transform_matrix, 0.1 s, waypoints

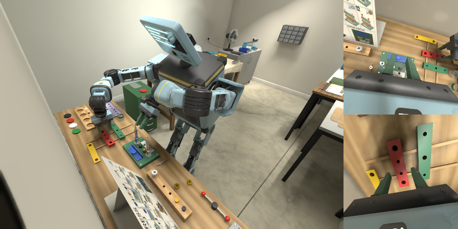R 504 -267 79, -2 -2 -100, -99 10 2, 54. L 418 -19 217, 65 -6 -76, -10 -100 0, 29. Base. Camera 804 539 761, -62 -54 -58, -68 73 5
right matrix: -0.104 -0.994 -0.018 0.504 -0.994 0.104 -0.016 -0.267 0.018 0.016 -1.000 0.079; gripper: 0.054
left matrix: 0.757 -0.099 0.646 0.418 -0.076 -0.995 -0.063 -0.019 0.649 -0.001 -0.760 0.217; gripper: 0.029
base: 0.000 0.000 0.000

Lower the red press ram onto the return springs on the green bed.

right matrix: -0.103 -0.995 -0.011 0.506 -0.995 0.103 -0.014 -0.265 0.015 0.009 -1.000 0.061
left matrix: 0.722 0.312 0.618 0.451 0.240 -0.950 0.199 0.121 0.649 0.005 -0.760 0.177
